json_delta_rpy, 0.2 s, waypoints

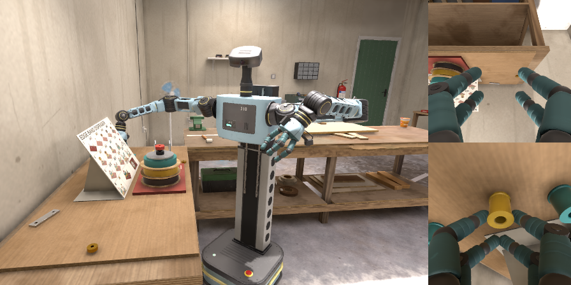R 445 -591 872, 33 15 -93, -40 92 0, 24, tips 19 -20 130, 19 21 131, -19 6 127, -19 -7 126. L 434 333 1069, 47 -47 -75, 71 70 0, 46, tips 19 31 131, 19 -31 131, -19 -31 131, -19 31 131. Base. Camera 1209 685 1322, -77 -59 -26, -61 79 2

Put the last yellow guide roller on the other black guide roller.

{"right": {"position": {"x": -0.4, "y": -0.2, "z": 11.7}, "rotation": {"roll": 0.1, "pitch": 0.0, "yaw": 0.0}, "grip": 0.09, "thumb": {"thumb_x": 0.0, "thumb_y": 13.1, "thumb_z": -4.7}, "index": {"index_x": 0.0, "index_y": -19.7, "index_z": -7.9}, "middle": {"middle_x": 0.0, "middle_y": -4.5, "middle_z": -1.9}, "ring": {"ring_x": 0.0, "ring_y": 4.5, "ring_z": -1.9}}, "left": {"position": {"x": 0.0, "y": 0.1, "z": 0.0}, "rotation": {"roll": -0.1, "pitch": 0.0, "yaw": 0.0}, "thumb": {"thumb_x": 0.0, "thumb_y": 0.7, "thumb_z": 0.0}, "index": {"index_x": 0.0, "index_y": 0.1, "index_z": 0.0}, "middle": {"middle_x": 0.0, "middle_y": 0.2, "middle_z": 0.1}, "ring": {"ring_x": 0.0, "ring_y": 0.4, "ring_z": 0.0}}}
